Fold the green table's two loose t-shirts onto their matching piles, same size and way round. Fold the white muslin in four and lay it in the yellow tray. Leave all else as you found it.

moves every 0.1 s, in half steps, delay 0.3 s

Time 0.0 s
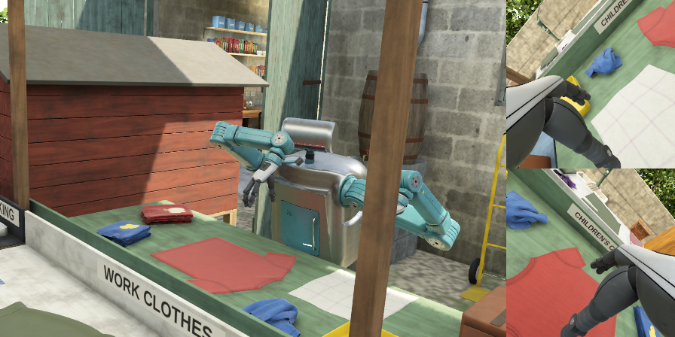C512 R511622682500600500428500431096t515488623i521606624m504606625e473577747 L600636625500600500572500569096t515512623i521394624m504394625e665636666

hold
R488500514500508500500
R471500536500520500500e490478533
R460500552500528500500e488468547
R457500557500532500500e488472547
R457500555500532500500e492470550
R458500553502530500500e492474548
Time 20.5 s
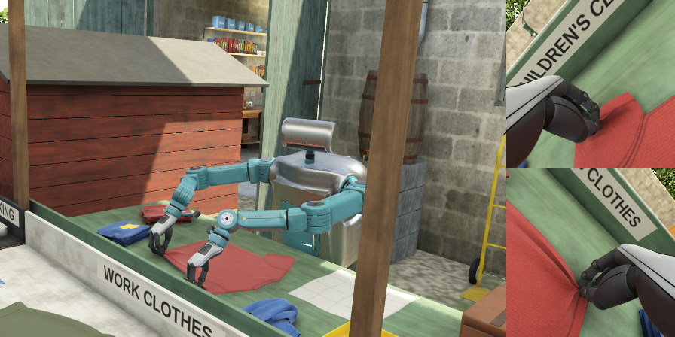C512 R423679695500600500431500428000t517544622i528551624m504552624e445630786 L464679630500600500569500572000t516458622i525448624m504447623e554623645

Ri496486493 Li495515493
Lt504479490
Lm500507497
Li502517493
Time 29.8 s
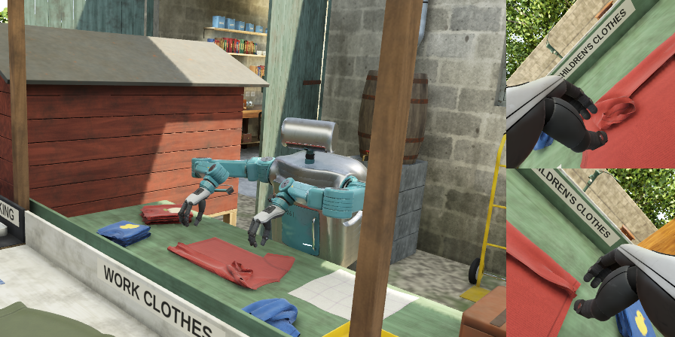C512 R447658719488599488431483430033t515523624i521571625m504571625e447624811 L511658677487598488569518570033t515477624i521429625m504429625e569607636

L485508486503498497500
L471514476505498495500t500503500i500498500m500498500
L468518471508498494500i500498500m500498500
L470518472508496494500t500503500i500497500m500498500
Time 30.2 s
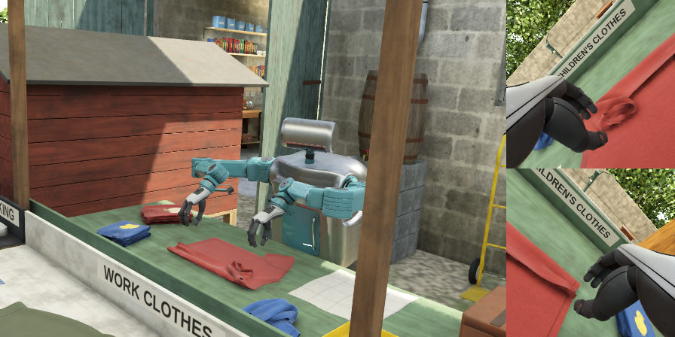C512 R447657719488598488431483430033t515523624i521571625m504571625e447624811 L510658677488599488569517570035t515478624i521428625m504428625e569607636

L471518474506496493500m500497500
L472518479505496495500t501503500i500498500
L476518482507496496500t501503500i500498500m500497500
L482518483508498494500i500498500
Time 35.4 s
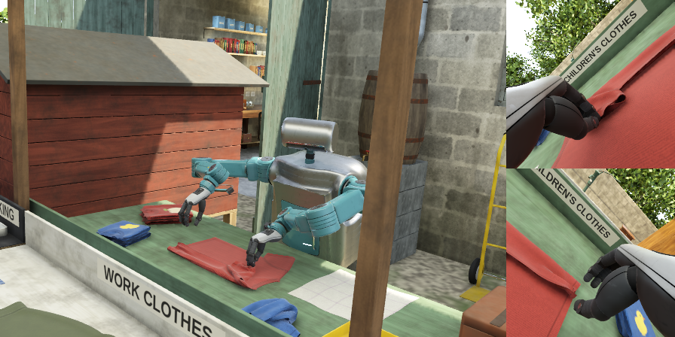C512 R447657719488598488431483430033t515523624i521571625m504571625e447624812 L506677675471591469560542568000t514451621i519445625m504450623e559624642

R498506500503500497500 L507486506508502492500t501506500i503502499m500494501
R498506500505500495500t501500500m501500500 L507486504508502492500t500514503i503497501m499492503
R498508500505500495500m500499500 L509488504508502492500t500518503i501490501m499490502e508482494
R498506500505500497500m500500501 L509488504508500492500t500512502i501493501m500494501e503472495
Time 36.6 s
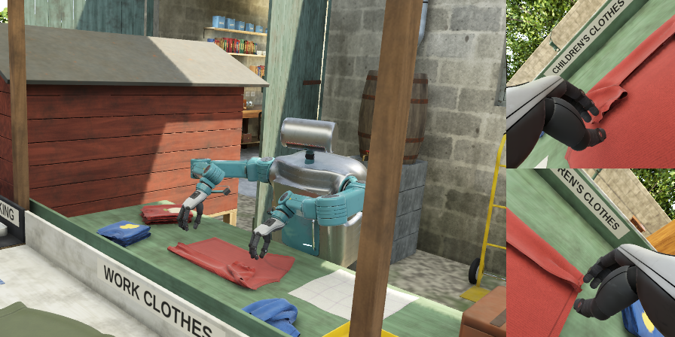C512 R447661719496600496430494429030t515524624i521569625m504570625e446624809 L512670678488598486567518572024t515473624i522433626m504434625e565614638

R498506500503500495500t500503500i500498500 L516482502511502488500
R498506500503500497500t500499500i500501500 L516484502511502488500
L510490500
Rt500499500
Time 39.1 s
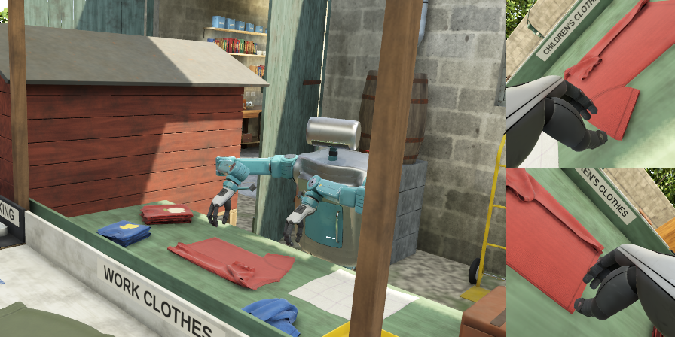C512 R473664744500600500430500429028t515525624i521568626m504569625e472625833 L544664705500600500570500571031t515476624i521430626m504430625e600610660

R498542501 L496542501
R498536501 L498536501
R496532501 L498530501
R498528501 L498524501500502500500
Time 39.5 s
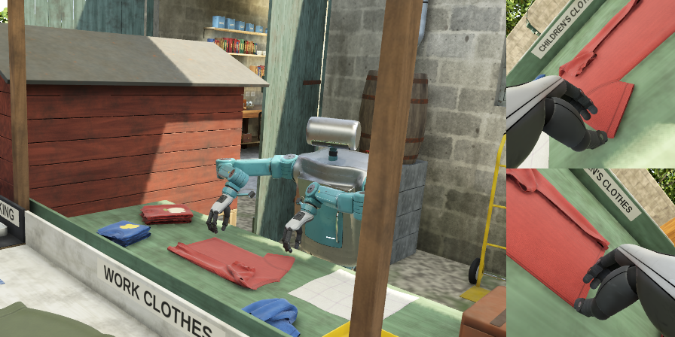C512 R473672744500600500430500429028t515525624i521568626m504569625e473627833 L544672705500600500570500572031t515476624i521430626m504430625e599615660

R498522500 L500520502
R498514500 L500514502
R500508500 L500508502
Ri500501500
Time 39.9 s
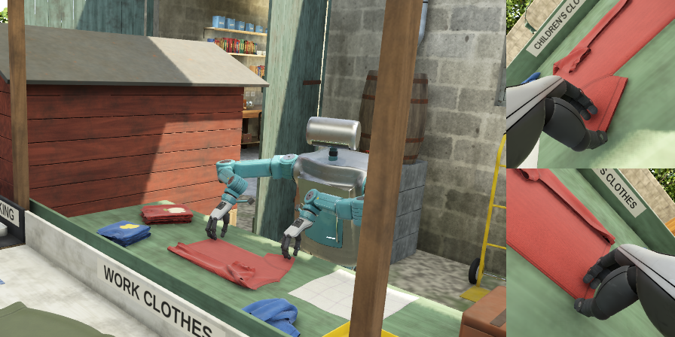C512 R472678745500600500430500429028t515525624i521568626m504569625e474630834 L543678706500600500570500571031t515476624i521430626m504430625e598619661

L500504500
Lt500499500i501502499m501501500
Rt500504500i500498500m500499500
R500504500t500501500i500499500 L500504500t500497500i501503500m500502500
R498504500t500502500 L498504500t501495499i500502500m500501500e500494498
R499504498t500507499i499495499m500497500 L499504498t501490498i499505499m500502499
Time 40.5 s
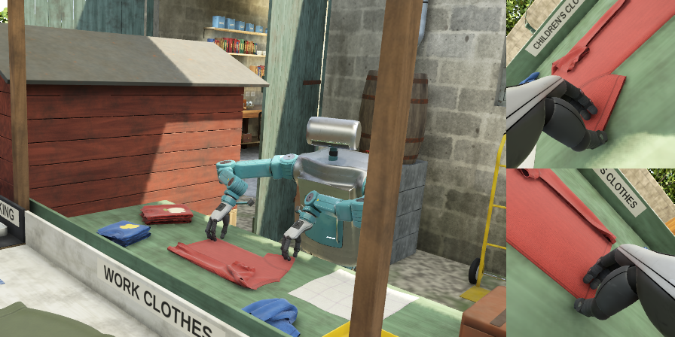C512 R472679744499600499430499429028t515525624i521568625m504568625e474631834 L543679706499600500570501571031t515476625i521430625m504430625e598621661

R499504498t500499500i499500500m500500501 L499504498t501484496i499510498m500505499
R499504498t500505499i500497500m500499500 L497502497t501482494i499512496m500506498
R497504497t501512497i500493498m500496499 L497502495t501484494i500512496m500506498
R497504497t502521493i500488496m500494498 L497502495t501490497i500508498m500505499
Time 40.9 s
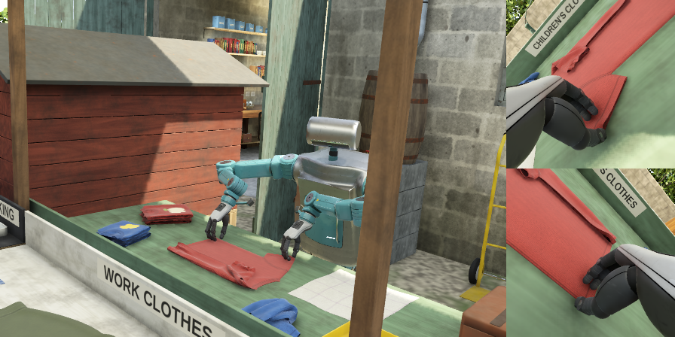C512 R472679744499600499430499429022t515529624i521566625m504566625e474631834 L543679706499600500571501571023t516471624i521433625m504432625e598620661

R497504497t502521492i499487495m500493498 L497500495i500505499
R497502495i499490497m500494498 L495500497t501491497i500508498m500503500
R497500495m500496499 L495500495t501490497m500503500
R495500495t501513495i500490497m500497500 L495500495t501491497m500503500
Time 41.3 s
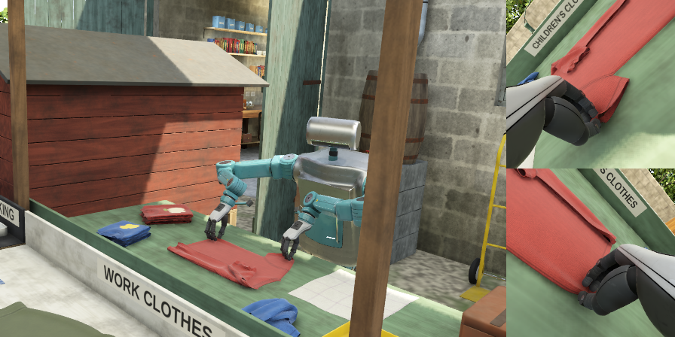C512 R471680743499600500430499429005t516540621i521558623m504562624e474631833 L542680705500600500570500571001t516457620i521442622m504439622e598620661

R495502497i500489497m500497500 L495500495
R495502497t502514494i500489496 L495502497t501490496i499510497m500503499
R497502497t502514494i500488496m500497499 L497502497
R497502497m500497499 L497502497t501487495i499512496m500503499
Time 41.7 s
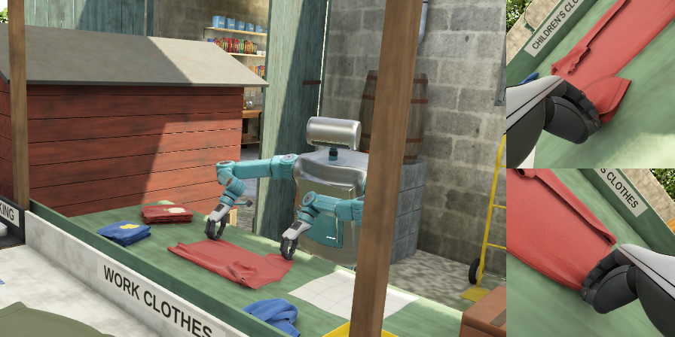C512 R470680743500600500430500429000t516543620i520557623m504556622e473631832 L541679704500600500571500571000t517456621i521442623m504442623e598620660

R497502497t501515494m500497499 L497502495t501485493i499513495m500504499
R497502497 L497502495
R499502498
Rt501513495 Lt501486494
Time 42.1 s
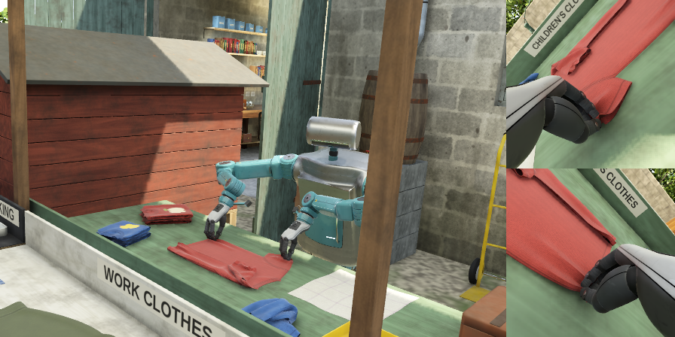C512 R470679742500600500430500429000t516543621i522555624m504555623e473631832 L540679703500600500570500571000t517457621i521443624m504444623e598620660

Rt502515493i498488495m500496499 Lt502484493i500514495
Rt502517493i498487495 Lt502483493i500515495m500504499
Rt502518492m500495498 Lt502482492i500515494
R498502500i499486494 Lt502481492i499516494
Rt503519491i499485494m501495498 Lt502481491m501504498
hold
Lt502480491i499517493m501505498
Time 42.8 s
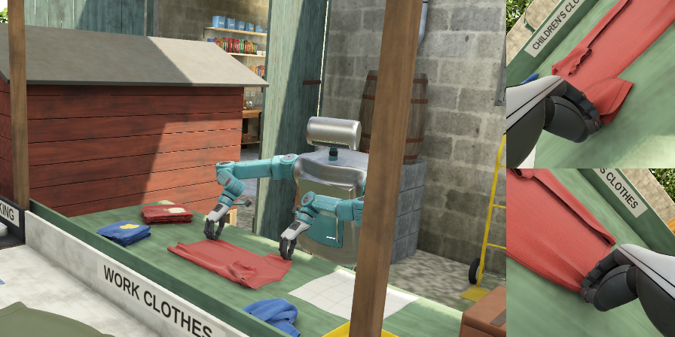C512 R469679741500600500430500429000t515544622i520555624m504554623e473631832 L540679703500600500570500571000t517457622i522443625m504446623e599620660

R500504500m500495498 Lm500505498
Ri501485493
hold
Rt503520491m500494498 Lt501480491
Ri498487494
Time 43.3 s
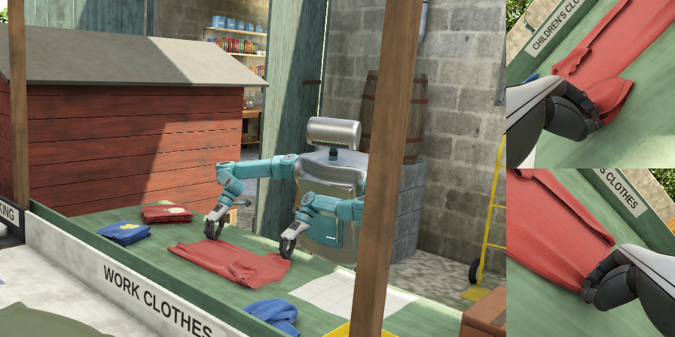C512 R469679741500600500430499429000t514544622i519555624m504554623e473631832 L540679703500600500570500571000t517456622i524445625m504446623e599619660

hold
Li496516493m501506498
Ri498488495
hold
Ri499487494 Lt502480490i496517493m500506497
hold
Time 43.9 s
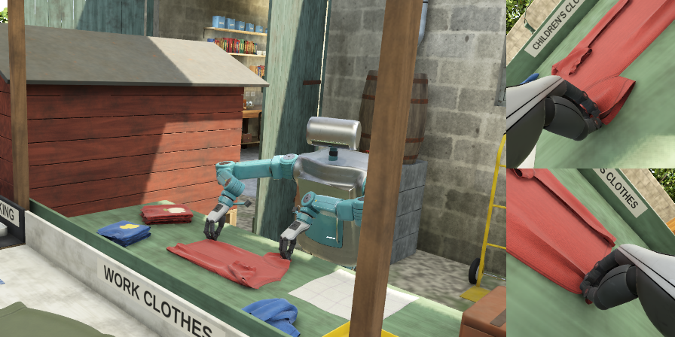C512 R469679741500600500430500429000t514547621i521552623m504554624e473631831 L540679703500600500570500571000t517455622i524444625m504447624e599619660

Rm501493497 Lt502479490
Li500518492
hold
hold
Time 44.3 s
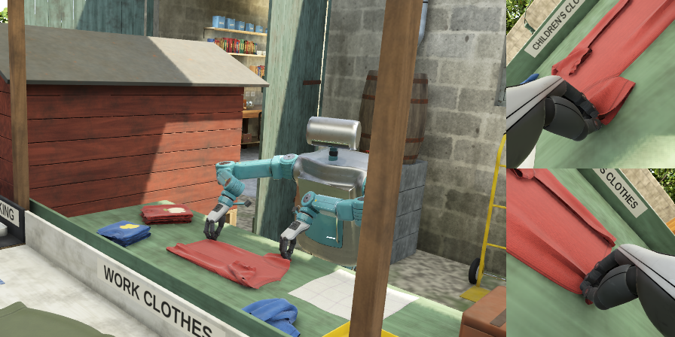C512 R469679741500600500430499429000t514547621i521552624m504554624e473631832 L540679703499600500571500571000t516456622i520444625m504447624e599619660

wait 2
R500498500503500497500 L500492498500498498500
R499494498503498495500 L499480498503498497500
R499490498505498495500 L495472497
R499488498505498497500 L493470494502498499500
R499488498503498497500 L494470492502498499500
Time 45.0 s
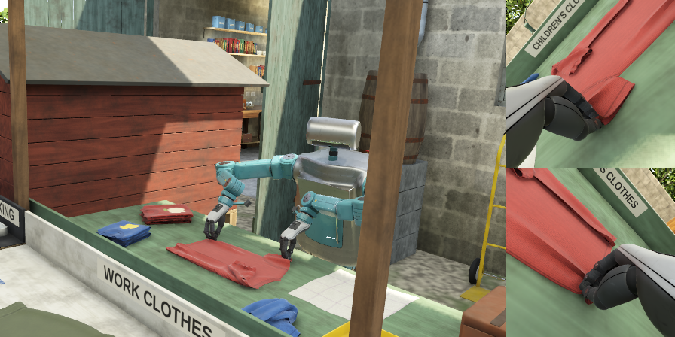C512 R469679742500600501430501429000t514547621i522551624m504554624e473631831 L540679703500600500570500571000t516456622i518443625m504447624e599619660

R496490499503498495500 L492470490503498497500
R495488497505500495500 L489468487503498497500e504474499
R495488495505500497500 L485466484503498497500
R494488492505500497500 L482466481503500497500
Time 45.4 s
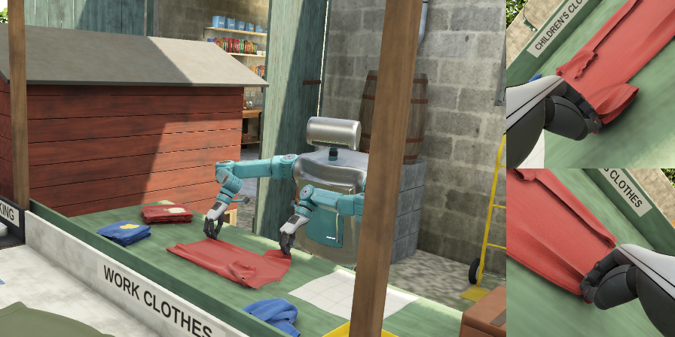C512 R469677741504600504431505428000t514547621i522551624m504554624e473630830 L539672701501600502569498572000t516455622i518443625m504447624e599616660

R492488492505500495500 L479466478503500497500
R490490489505500495500e496488484 L476470473503500497500
R490492489505500497500 L474472471503500497500
R490492489505500497500 L471476468504500499500
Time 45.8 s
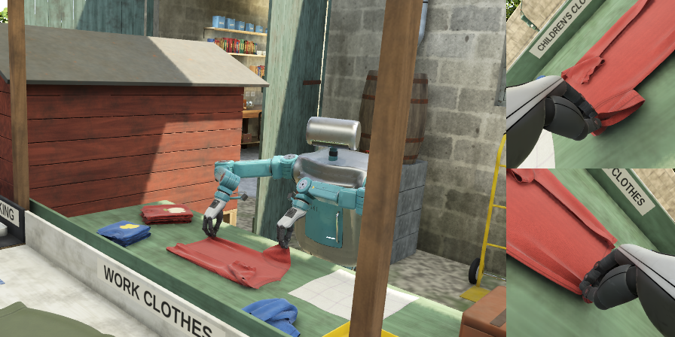C512 R468674740507600507431510428000t514547621i522551624m504554624e472629827 L536665698504600504568494573000t516455622i518443625m504447624e601611660

R490494489505500495500 L467478465504500499500
R489496487505500495500 L464480460503500497500
R487496486505500495500 L461484459503500497500e490488506
R488496489505500495500 L461488459502500499500
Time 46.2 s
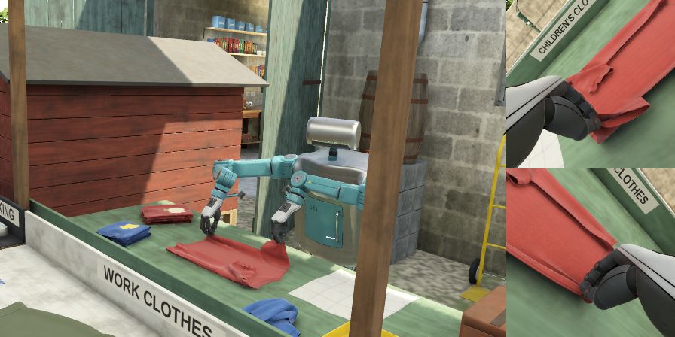C512 R466672738510599511432515428000t514547621i522551624m504554624e471627823 L530659692506600507568491573000t516455622i518443625m504447624e601608660

R488496489505500495500 L464492460502500499500
R488500489505500495500 L466500461503500497500
R491502487505500495500 L466506463503500497500
R490504489505500495500 L467510465503500497500
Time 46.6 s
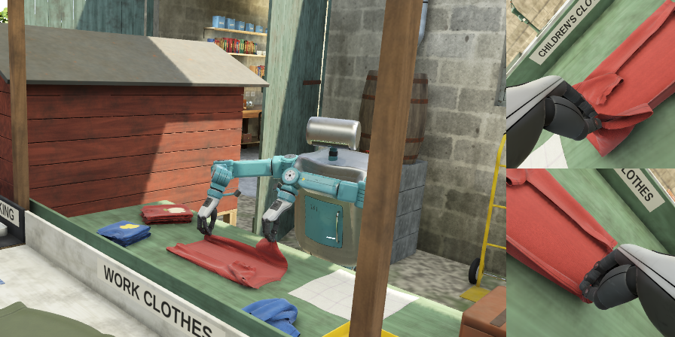C512 R464671736514598515433521429000t514547621i522551624m504554624e471626819 L522655684509599509568487572000t517456622i518443625m504447624e599606661

R490504489505500495500 L469512466502500499500
R490504491505500495500 L471514468502500499500
R492504492505500495500 L472516470502500499500
R492504492505500495500 L474518473503500497500
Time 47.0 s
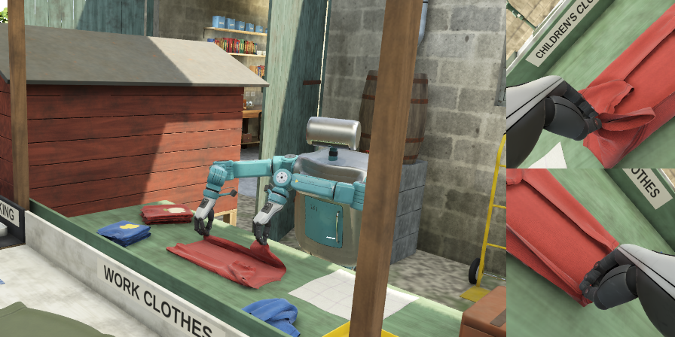C512 R462671733518597519434526430000t514547621i522551624m504554624e471626814 L515656676512599512567483572000t517456623i518443625m504447624e595608662

R494506492505500497500 L476520473503500497500
R494506492503500497500 L478524474502500499500
R494506492503500495500 L479526476502500499500
R493508494505500495500 L481524479503500497500
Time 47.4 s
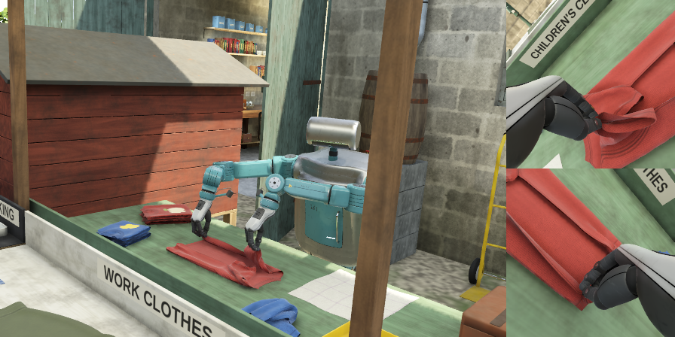C512 R460672732522595523435532431000t514547621i522551624m504554624e471626810 L508659669514598515567480571000t517456623i518443625m504447624e591611665

R493508494505500497500 L482524483503500497500
R495508495505500497500 L485522486502500499500
R495506495505500497500 L489522487502500499500
R495506495503500497500 L490522489503500497500
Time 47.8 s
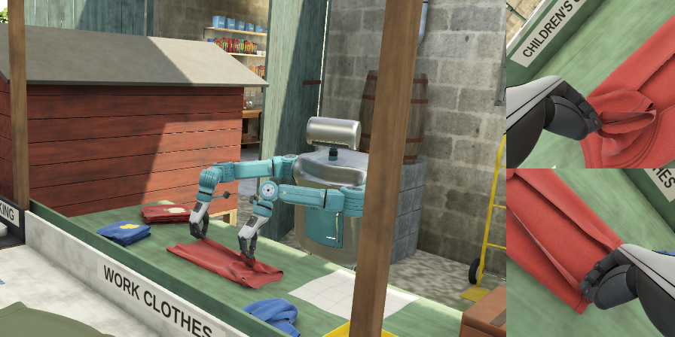C512 R458674730525593526436536432000t514547621i522551624m504554624e471626806 L504664664516597517567476571000t517456623i518443625m504447624e586614667

R495506495503500495500 L492520492503500497500
R497508497505500495500 L494518492502500499500
R497506497505500497500 L495518495502500499500
R499504498 L497512497e492498506
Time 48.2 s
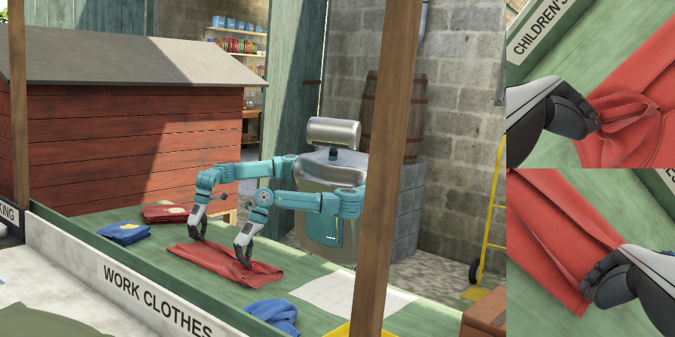C512 R458675729527592529437540433000t514548621i522551624m504554624e472627803 L501669661518596519566473570000t517456623i518443625m504447624e582617670

hold
L500498500500500500500
hold
hold
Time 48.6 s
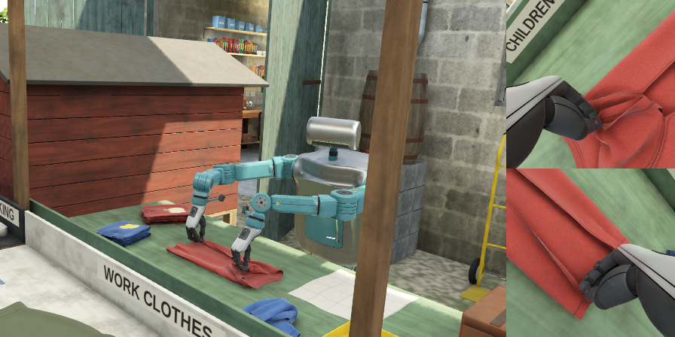C512 R457676728530590532438544435000t514548621i522551624m504554624e473627800 L500673660520596521566471570000t517456623i518443625m504447624e580618672

L500500500
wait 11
R495500495 L497502497
R488500489 L493506494
R489500487 L494506492
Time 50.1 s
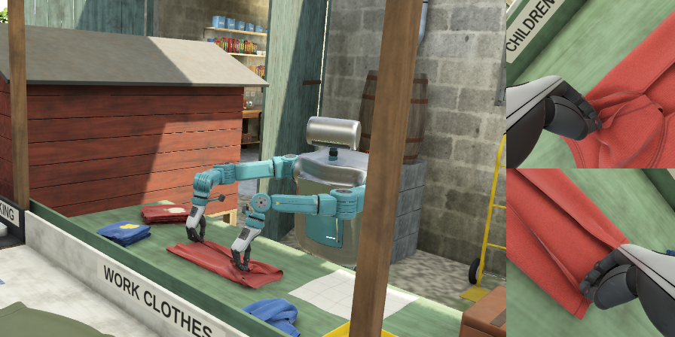C512 R457676728530590532438543435000t514548621i522551624m504554624e473627800 L500673660520596521566471570000t517456623i518443625m504447624e580618672

R490500489 L496504493
R492500492498500501500t503510496i498492497m500495498 L495500495498500501500t501485493i502514494m500504498
R495500495497500503500t502497501i499500500m500501500 L495500497497500503500t499498499i502506498m500498500
R497500497495500505500t501487503i499507501m500506501 L497498497495500503500t498509501i502498500m500493501
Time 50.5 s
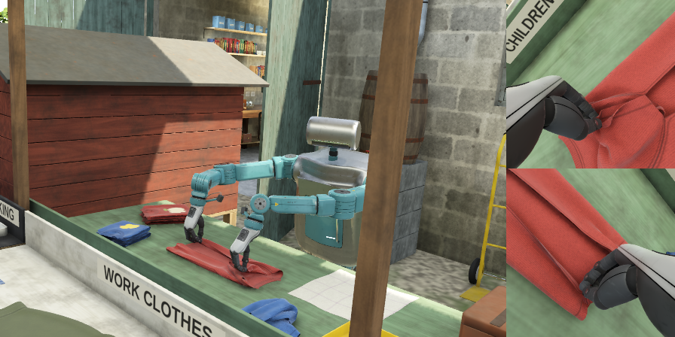C512 R455676727530590532438544435000t514548621i522551624m504554624e473627798 L499674659520596521566471570000t517456623i518443625m504447624e579618673

R497498497495500505500t501488504m500505501 L497498495495500503500t497509502i501499500m500494502
R497498497495500505500t502485503i500509501m500508501 L497498497497500505500t498514502i501493500m500491502
R497498497495500505500t501494501i500504501m500503500 L497500497497500505500t499506501i501496500m500497501
R497498497495500505500t500493500i500507501m500506500 L497500495495500503500t500507500i500493500m500493500
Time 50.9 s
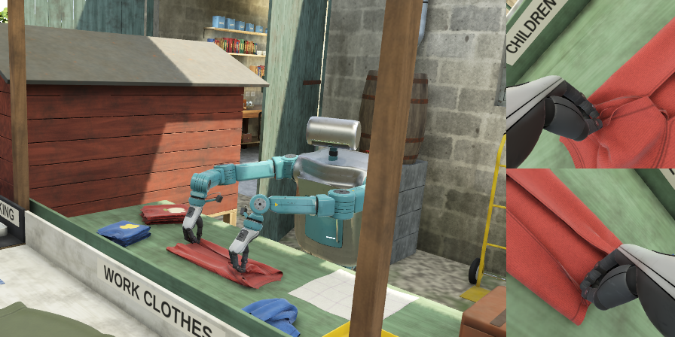C512 R454676725528591529437541434000t514544622i521554624m504556625e473627798 L498674658518596519566473570000t517458623i520443625m504445624e579618673

R495498495495500505500t500499500i500502500m500501500 L495498495495500503500t500501500i500499500m500499500
R494498492492500506500t500496500i500504500m500504500 L494496492495500505500t500504500i500496500m500496500
R490498489489500510500t500499500i500501500m500501500 L490498489492500506500t500502500i500498500m500498500
R489498487489500512500t500497500i500503500m500503500 L488498489492500508500t500503500i500497500m500497500
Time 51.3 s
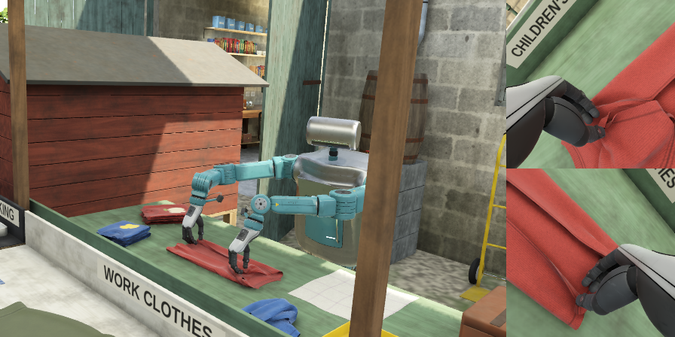C512 R453676724525593526436536432016t515531625i521562626m504562625e473627799 L497673657515597516567478571017t515469625i521438625m504438626e580618672

R487498486489500510500 L488498489492500508500
R488498489489500510500t500497500i500502500m500502500 L491496487492500506500i500498500m500498500
R494496492489500512500e496498516 L494494492492500506500t500502500i500498500m500498500
R499490496487500511500i500502500m500502500e495494519 L497488495492500506500
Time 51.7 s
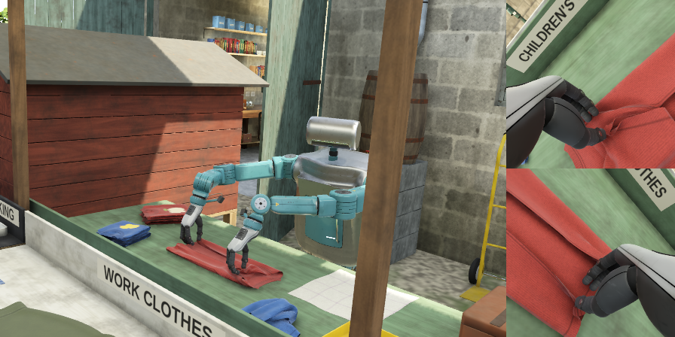C512 R451675722518596519434527430022t515528625i521565626m504566625e473628801 L495673655511599511568484572023t515472625i521434625m504434625e580618672

R503482497487500509500t500499500 L503482497494500507500i500498500m500498500
R507468498489500510500t500499500 L505472495494500507500i500499500m500499500
R509458496489500510500t500498500i500502500m500501500 L505464495495500505500t501502500i500499500m500499500
R509448496489500510500 L507456496495500505500
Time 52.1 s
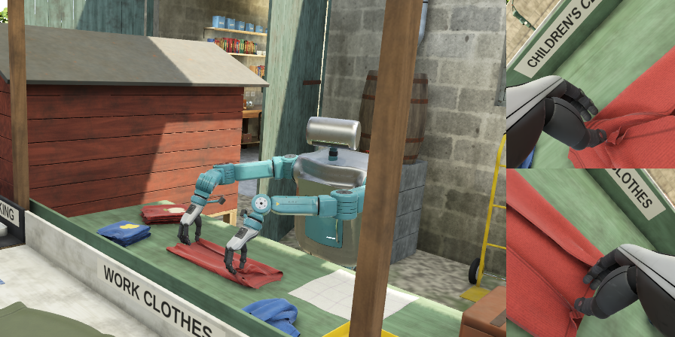C512 R449674720510599511432515428027t515526625i521567626m504568625e472627804 L493671653506600506568492573028t515474625i521432625m504432626e581618671

R507446496489500510500i500501500 L509454496495500505500
R505466497 L505470497
R502488499498500501500 L500490498
R500500500
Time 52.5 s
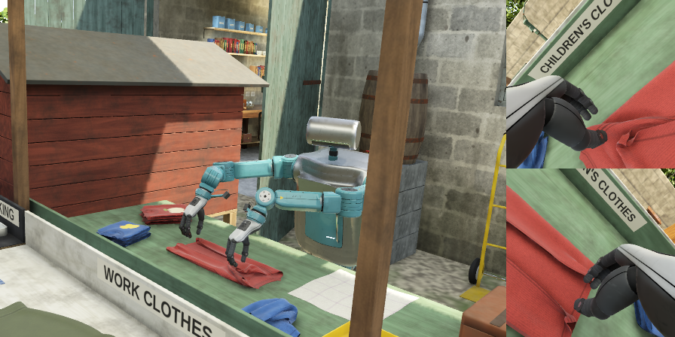C512 R450666719503600503431504427030t515524624i521570626m504569625e471625808 L494664652501600501569498573030t515476625i521431625m504431626e585614669

hold
R505500497500498500500 L504500501500502500500
R524496485500488500500 L512500501500512500500
R547492475500478500500t500499500m500501500 L523500499500524500500i500499500m500499500e537496476
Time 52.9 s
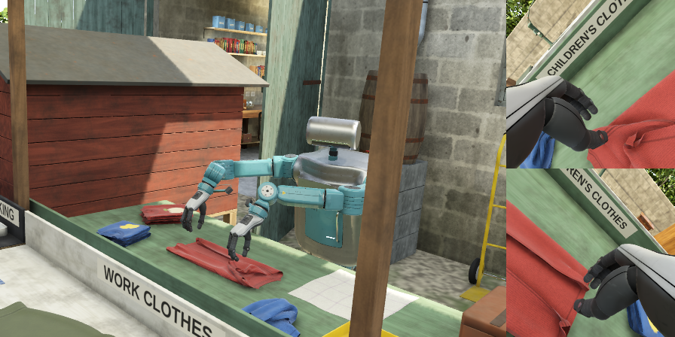C512 R451661718500600500431500427031t515524624i521570626m504569625e471624809 L495660651500600500569500573031t515477625i521431625m504430626e586613668

R559488469500474500500 L531500499500528500500e542496473
R561488470500472500500 L531500499500528500500e545500476
R563490470500472500500 L529498501502530500500
R562492472500472500500i500501500 L529500501502530500500t500501500
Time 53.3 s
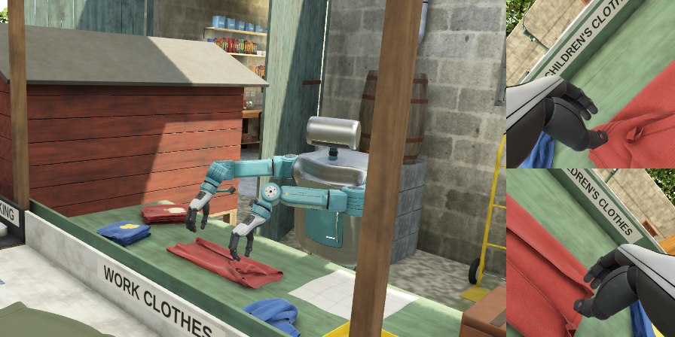C512 R456661715500600500438500422031t515524624i521570626m504570625e471624807 L497660652500600500575500566031t515477625i521430625m504430626e590613665

R565494471500472500500e504494476 L529502501500528500500
R564494473500472500500 L531502501500528500500
R566494473500472498500 L531500501500530500500
R568494474500472498500t500499500m500501500 L529500501500530500500i500499500m500499500
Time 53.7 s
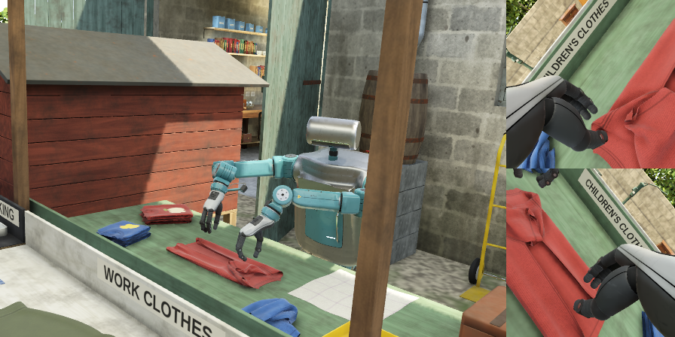C512 R469658709500600500455500411032t515523624i521570626m504570625e472624802 L504660652500600500588500548032t515477625i521430625m504429626e599613660

R568496474500472500500 L529500501502528499500
R570496474500472500500 L529500501502528499500
R571498472500472500500 L529500501500530500500
R571498472500474500500i500501500 L529500501500530500500t500501500
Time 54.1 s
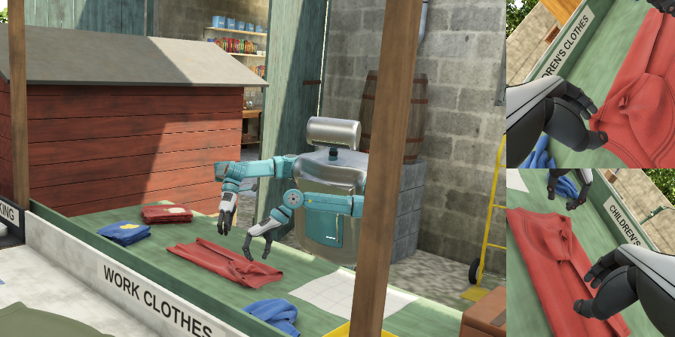C512 R484657703500600500475500403033t515523624i521571626m504570625e473623796 L510660652499600499596501528033t515477625i521429625m504429626e607615657

R572500475500474500500e515496463 L531500501500528500500
R572500477500474500500t500499500m500501500e515496463 L531500501500528500500
R574502477500474498500e518500461 L529500501500530498500
R576502476500474498500e523502458 L529500501500530498500
